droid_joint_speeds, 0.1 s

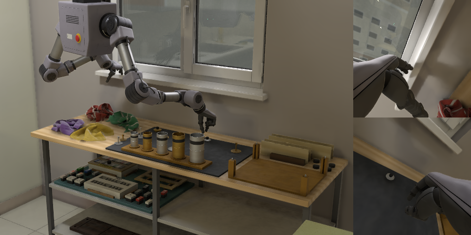R joints -16 36 98 32 -44 5, 404 -458 126, 0 1 -100, 100 2 0, 5, tips 15 32 125, 22 61 125, 5 43 74, -11 40 66, -27 37 59. L joints -22 24 139 155 72 -163, 380 337 285, 21 55 -81, -94 -10 -31, 96, tips 15 12 123, 26 -105 124, 5 -106 125, -16 -106 122, -40 -102 103. Torso joints 646. Base. Camera -1422 -2331 970, 63 72 -28, 76 -65 1

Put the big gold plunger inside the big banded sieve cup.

[0.63, -0.15, -0.76, -0.32, -0.01, 0.36, 0.95, 0.000, 0.000, 0.000, 0.000, 0.000, 0.000, 0.000, 0.000, 0.000, 0.000, 0.000, 0.000, 0.000, 0.000, 0.000, -0.02, 0.00, 0.01, 0.00, 0.00, 0.00, 0.00, 0.000, 0.000, 0.000, 0.000, 0.000, 0.000, 0.000, 0.000, 0.000, 0.000, 0.000, 0.000, 0.000, 0.000, 0.000, 0.000, 0.000, 0.000, 0.00]
